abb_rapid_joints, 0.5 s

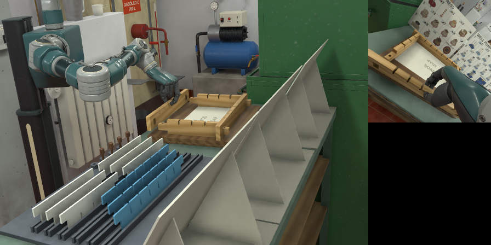R joints 78 46 -79 127 47 -99 91, 487 -105 88, 1 0 -100, 96 -28 1, 9, tips 15 34 124, 24 58 125, 7 59 124, -10 43 56, -22 42 51. Torso joints 657. Base. Camera 719 -1637 551, -11 94 -34, 99 9 -7
MoveAbsJ [77.6,46.1,-78.9,127.4,46.6,-99.5,90.7], vmax, fine, tool0;
g_MoveTo 9.2;
Set_thumb [15.4,34.4,123.9];
Set_index [23.8,58.4,125.5];
Set_middle [6.8,58.8,124.5];
Set_ring [-10.3,43.1,56.1];
Set_little [-22.3,42.0,51.1];
Set_torso [656.6];
Set_base [0.0,0.0,0.0];

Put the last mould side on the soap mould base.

MoveAbsJ [77.4,46.3,-79.1,126.7,46.2,-98.7,90.2], vmax, fine, tool0;
g_MoveTo 0.0;
Set_thumb [19.8,60.4,112.8];
Set_index [21.0,44.1,120.3];
Set_middle [5.2,47.3,118.6];
Set_ring [-10.7,42.5,55.9];
Set_little [-22.0,42.1,51.0];
